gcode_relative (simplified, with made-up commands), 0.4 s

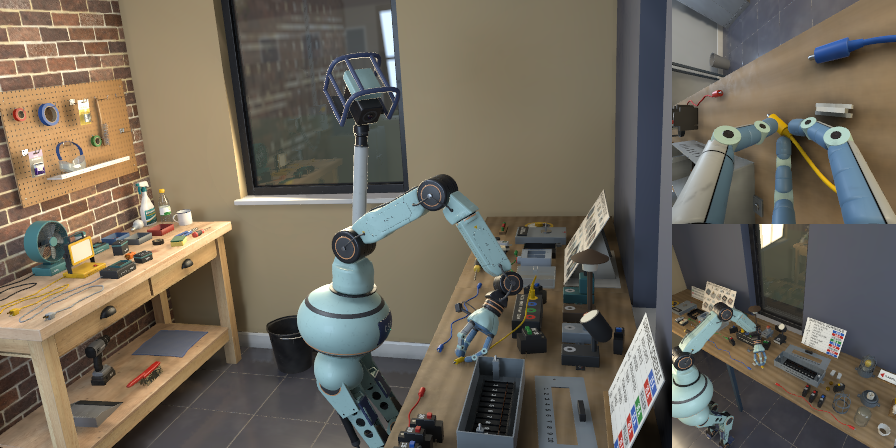R 385 -271 18, -47 -55 -69, 46 51 -72, 15, tips 0 -17 147, 12 7 146, -13 7 146. Base. Camera 695 -1974 908, -35 90 -26, 94 34 -10

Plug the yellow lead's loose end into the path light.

G91 G1 X-0.7 Y0.0 Z-0.5 A0.0 B0.0 C0.0 S9.6
M100 (index) -7.4 -5.1 -1.6
M100 (middle) 10.1 -4.5 -2.1
